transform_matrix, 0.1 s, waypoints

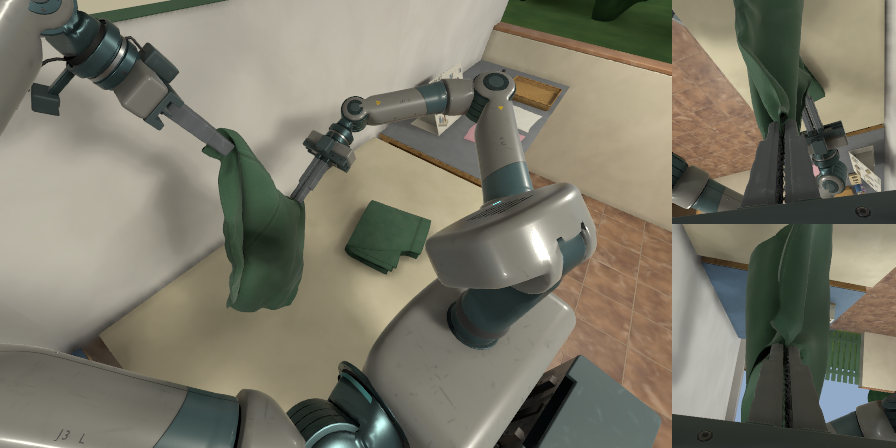R 523 -35 429, -19 84 -51, -97 -23 -1, 4. L 497 124 658, -3 -56 -83, 100 -5 0, 3. Base. Camera 58 263 955, 48 -45 -75, -64 -77 5
right matrix: 0.127 -0.974 -0.188 0.523 -0.489 -0.226 0.842 -0.035 -0.863 -0.015 -0.505 0.429; gripper: 0.004
left matrix: 0.041 0.999 -0.031 0.497 0.828 -0.051 -0.558 0.124 -0.559 -0.003 -0.829 0.658; gripper: 0.003
base: 0.000 0.000 0.000

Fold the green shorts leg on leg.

right matrix: 0.058 -0.985 -0.161 0.517 -0.337 -0.171 0.926 -0.012 -0.940 0.001 -0.342 0.407; gripper: 0.000
left matrix: 0.062 0.997 -0.047 0.499 0.793 -0.077 -0.604 0.106 -0.606 0.000 -0.795 0.672; gripper: 0.000
